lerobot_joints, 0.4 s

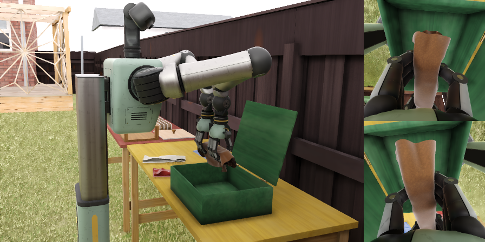R joints 106 22 -110 121 -71 5 9, 411 -68 227, 1 0 -100, -100 1 0, 8, tips 0 -18 145, 23 5 147, 0 7 147, -23 8 147. L joints 107 22 -110 121 -71 6 7, 409 71 227, 0 1 -100, 100 -1 0, 21, tips 0 24 145, 23 -8 145, 0 -14 147, -23 -14 146. Torso joints 851. Base. Camera -211 -1326 634, 33 93 -18, 94 -33 1
{"right_j1.pos": 106.2, "right_j2.pos": 21.8, "right_j3.pos": -109.8, "right_j4.pos": 121.4, "right_j5.pos": -70.5, "right_j6.pos": 5.3, "right_j7.pos": 8.7, "right_grip.pos": 6, "right_thumb_x.pos": 0.0, "right_thumb_y.pos": -17.9, "right_thumb_z.pos": 145.5, "right_index_x.pos": 23.0, "right_index_y.pos": 4.6, "right_index_z.pos": 146.5, "right_middle_x.pos": 0.0, "right_middle_y.pos": 7.5, "right_middle_z.pos": 147.1, "right_ring_x.pos": -23.0, "right_ring_y.pos": 8.5, "right_ring_z.pos": 146.8, "left_j1.pos": 106.7, "left_j2.pos": 21.6, "left_j3.pos": -110.4, "left_j4.pos": 121.4, "left_j5.pos": -70.5, "left_j6.pos": 6.1, "left_j7.pos": 7.4, "left_grip.pos": 17, "left_thumb_x.pos": 0.0, "left_thumb_y.pos": 24.5, "left_thumb_z.pos": 144.5, "left_index_x.pos": 23.0, "left_index_y.pos": -7.7, "left_index_z.pos": 145.1, "left_middle_x.pos": 0.0, "left_middle_y.pos": -14.3, "left_middle_z.pos": 146.9, "left_ring_x.pos": -23.0, "left_ring_y.pos": -13.7, "left_ring_z.pos": 146.3, "t1.pos": 850.9, "forward.pos": 0.0, "left.pos": 0.0, "turn_left.pos": 0.0}

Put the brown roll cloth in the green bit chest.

{"right_j1.pos": 102.6, "right_j2.pos": 20.7, "right_j3.pos": -111.9, "right_j4.pos": 119.4, "right_j5.pos": -69.0, "right_j6.pos": 1.4, "right_j7.pos": 7.5, "right_grip.pos": 0, "right_thumb_x.pos": 0.0, "right_thumb_y.pos": -15.6, "right_thumb_z.pos": 144.1, "right_index_x.pos": 23.0, "right_index_y.pos": 3.7, "right_index_z.pos": 146.1, "right_middle_x.pos": 0.0, "right_middle_y.pos": 5.2, "right_middle_z.pos": 146.4, "right_ring_x.pos": -23.0, "right_ring_y.pos": 7.3, "right_ring_z.pos": 146.3, "left_j1.pos": 103.1, "left_j2.pos": 21.2, "left_j3.pos": -112.6, "left_j4.pos": 119.7, "left_j5.pos": -69.1, "left_j6.pos": 2.2, "left_j7.pos": 6.3, "left_grip.pos": 5, "left_thumb_x.pos": 0.0, "left_thumb_y.pos": 11.0, "left_thumb_z.pos": 139.9, "left_index_x.pos": 23.0, "left_index_y.pos": -4.3, "left_index_z.pos": 143.7, "left_middle_x.pos": 0.0, "left_middle_y.pos": -4.9, "left_middle_z.pos": 143.5, "left_ring_x.pos": -23.0, "left_ring_y.pos": -5.3, "left_ring_z.pos": 143.4, "t1.pos": 850.9, "forward.pos": 0.0, "left.pos": -0.3, "turn_left.pos": 0.0}
